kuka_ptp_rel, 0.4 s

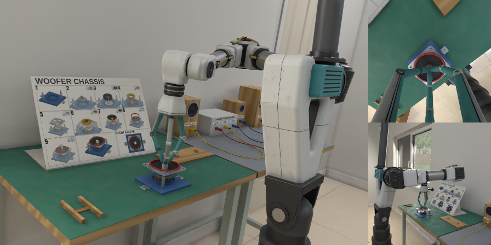R joints 102 24 -98 133 91 -82 -87, 391 37 76, 0 0 -100, -96 -27 0, 0, tips 0 -5 199, 6 3 199, -4 3 199. Torso joints 289. Base. Camera -274 764 435, 63 -75 -23, -74 -66 12

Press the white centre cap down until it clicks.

PTP_REL {A1 0.99, A2 0.12, A3 1.40, A4 0.12, A5 1.39, A6 -0.53, A7 -0.15}
SET_thumb({thumb_x 0.0, thumb_y 1.6, thumb_z -0.5})
SET_index({index_x -1.9, index_y -1.1, index_z -0.7})
SET_middle({middle_x 2.0, middle_y -1.3, middle_z -0.7})
